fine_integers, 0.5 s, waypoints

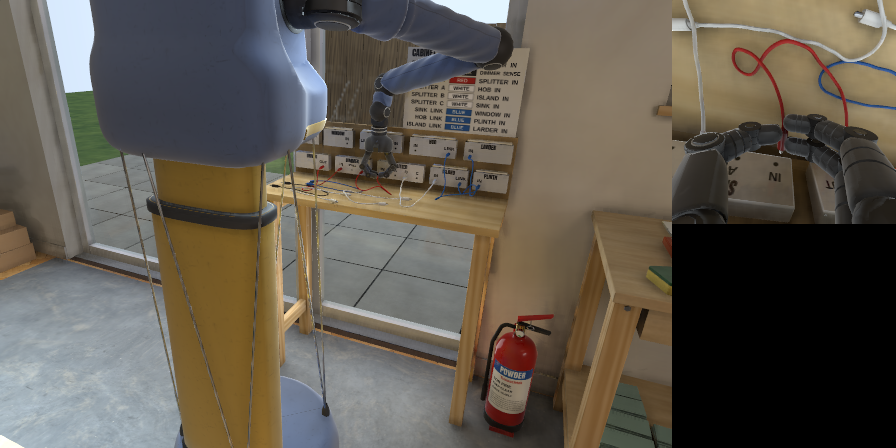R 698 -174 898, 9 1 -100, -10 99 0, 1, tips 0 -14 159, 15 8 160, -15 12 160. Camera -963 -661 1377, 86 34 -37, 38 -93 1
69767,-17402,89807,-1530,30510,94,121,0,-1367,15870,1517,844,15957,-1517,1164,16039

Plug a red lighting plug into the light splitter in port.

71024,-17506,89473,-807,30492,83,0,0,-367,15269,1517,44,15557,-1517,164,15538
